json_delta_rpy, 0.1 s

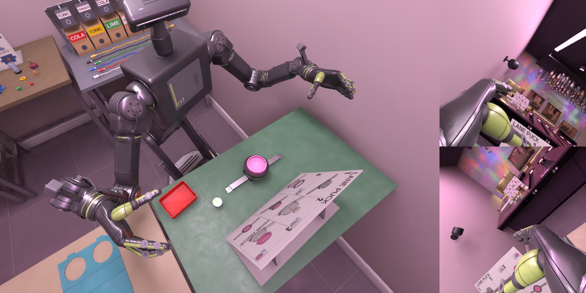R 422 -403 397, 60 80 -7, 78 -60 -17, 96, tips 15 -12 123, 21 106 124, 4 106 125, -13 107 122, -28 104 102. L 546 221 351, 40 -92 0, -85 -37 -38, 96, tips 15 12 123, 21 -106 124, 4 -106 125, -13 -107 122, -28 -104 102. Base. Camera 627 -401 870, -38 39 -83, 78 63 -6

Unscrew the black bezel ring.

{"right": {"position": {"x": 3.1, "y": 10.0, "z": 4.9}, "rotation": {"roll": 1.5, "pitch": -0.5, "yaw": 1.4}}}
